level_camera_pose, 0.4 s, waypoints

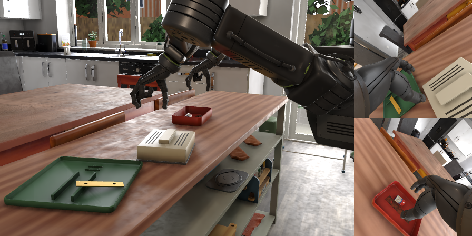R 90 203 1361, -1 100 0, -98 -1 19, 57, tips 13 4 105, 20 74 105, 5 74 105, -8 34 55, -18 33 50. L -70 188 936, 0 100 1, 98 0 -18, 62, tips 12 -2 104, 20 -77 106, 5 -77 105, -8 -34 55, -18 -33 50. Camera 346, 0 23 97, 100 -1 0
R522551590499600500402499519057t500500500i500500500m500500500r500500500l500500500 L483547484500600501598500482062t500500500i500500500m500500500r500500500l500500500

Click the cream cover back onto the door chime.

R522551590500600500402500518057t500501500 L483547484499600501598501482062
